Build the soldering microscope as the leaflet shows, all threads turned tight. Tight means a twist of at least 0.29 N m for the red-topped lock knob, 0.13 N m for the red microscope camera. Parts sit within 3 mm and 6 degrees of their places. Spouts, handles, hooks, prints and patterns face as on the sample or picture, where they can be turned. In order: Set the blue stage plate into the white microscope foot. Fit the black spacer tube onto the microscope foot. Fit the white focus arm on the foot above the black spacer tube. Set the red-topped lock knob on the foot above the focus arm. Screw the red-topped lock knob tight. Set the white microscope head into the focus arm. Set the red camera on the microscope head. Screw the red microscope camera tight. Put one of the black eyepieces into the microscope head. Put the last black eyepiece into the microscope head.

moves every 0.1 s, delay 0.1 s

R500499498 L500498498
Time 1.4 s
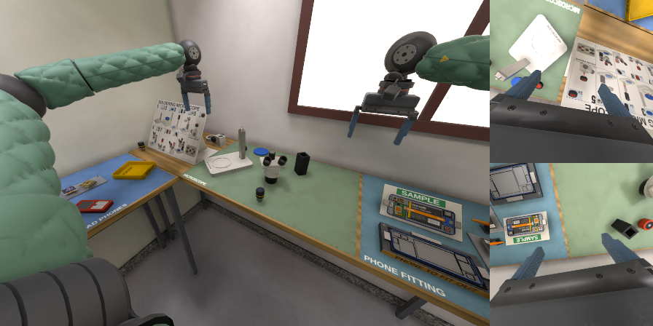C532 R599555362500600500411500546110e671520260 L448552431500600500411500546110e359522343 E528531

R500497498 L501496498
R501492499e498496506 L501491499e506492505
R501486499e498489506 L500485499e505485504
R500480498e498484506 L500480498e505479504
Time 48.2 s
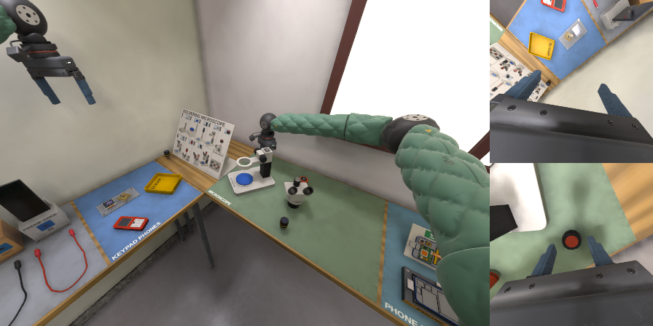C538 R530640434500600500453500588060e620557348 L359548382500600500400500500110e320519263 E500537

R501500499
R501503499
R501507500
R501509500
R501510499
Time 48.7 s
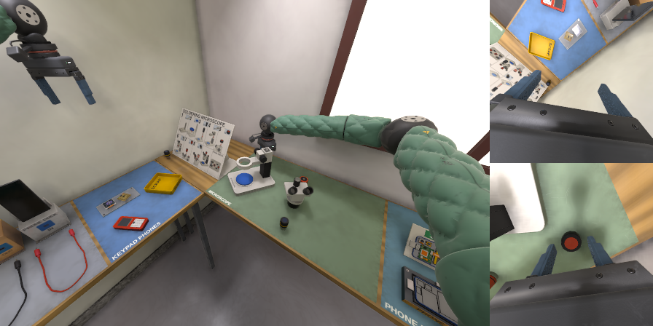C538 R530643434500600500453500588060e620559348 L359548382500600500400500500110e320519263 E500537

R501509499
R501505499
R501502499
hold
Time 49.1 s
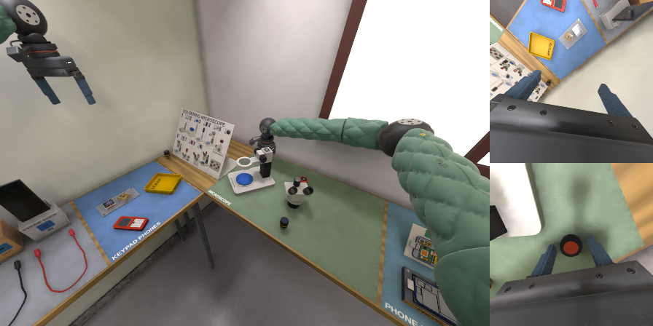C538 R530646434500600500453500588060e619561348 L359548382500600500400500500110e320519263 E500537

R501499499501500500475
hold
hold
hold
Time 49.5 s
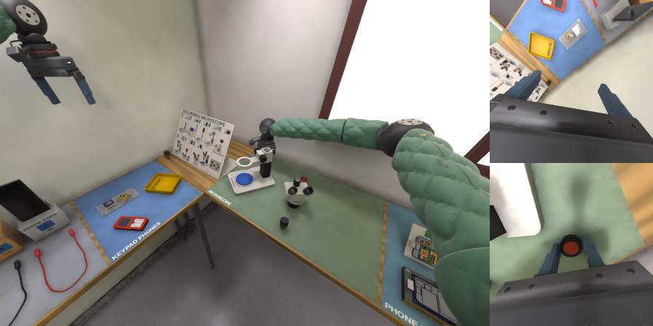C538 R530647434500600500453500588040e620561348 L359548382500600500400500500110e320519263 E500537

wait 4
R500496499
R500492499
R501484499500496500500
R502475499500491500500
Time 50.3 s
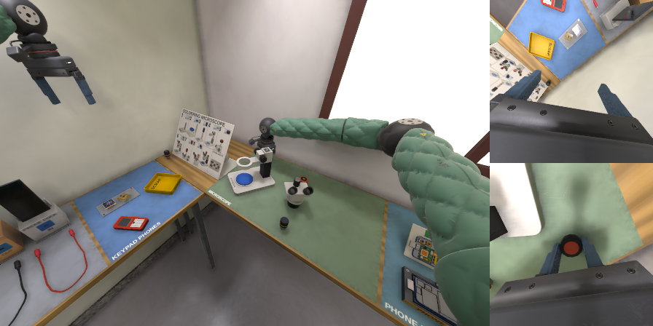C538 R530645434500600500453500588040e619560348 L359548382500600500400500500110e320519263 E500537

R501463498500484500500
R501454498500477500500
R501450498500473500500e496482501
R500450497500471500500e495480501
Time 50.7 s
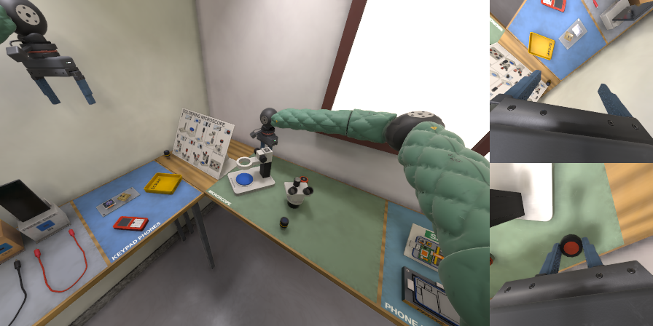C538 R530631434500600501434500575040e621554347 L359548382500600500400500500110e320519263 E500537

R500454494499470500500e495484501
R500457493499470500500e496485500
R501463492500472500500
R500467491500475500500
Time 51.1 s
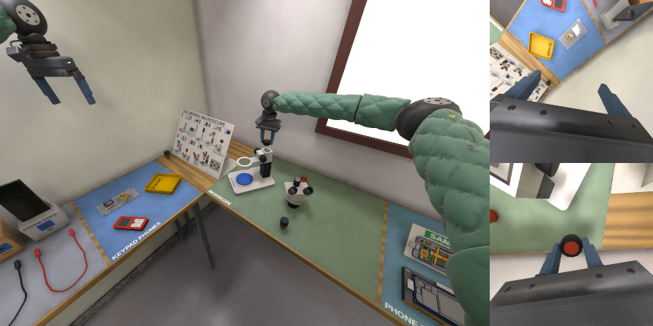C538 R530612433500600500408500539040e623545346 L359548382500600500400500500110e320519263 E500537

R500469487500478500500
R499468483500481500500
R498470477500481500500
R497476472499481500500
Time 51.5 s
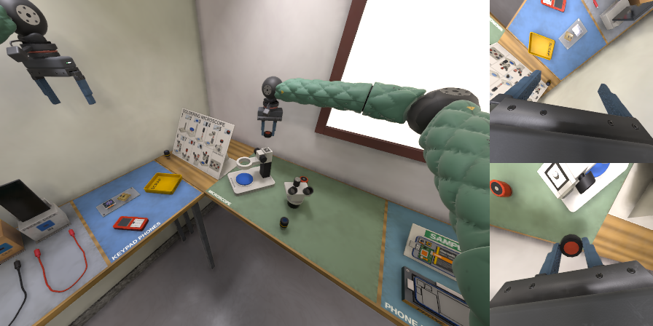C538 R530600428500600501400500509040e626539343 L359548382500600500400500500110e320519263 E500537

R497484468499480500500
R497491466500480500500
R497497468500480500500e507501496
R498500471499479500500e504502498
